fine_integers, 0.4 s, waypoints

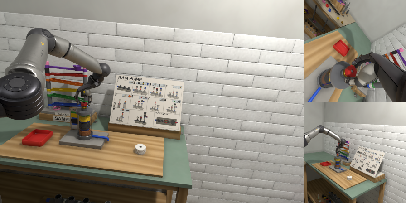R 472 -353 230, 0 0 -100, 54 84 0, 39, tips 13 13 105, 20 65 105, 6 65 106, -8 34 55. Base. Camera -521 -266 611, 85 -40 -34, -40 -91 9
47175,-35334,22996,8900,30127,-32,3928,1260,1330,10458,1990,6496,10530,572,6541,10582,-826,3353,5542,0,0,0

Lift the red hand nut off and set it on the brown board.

47079,-35294,23088,23219,21211,-16,3731,1262,1575,10458,1989,6249,10528,571,6244,10530,-824,3353,5552,-8,7,2
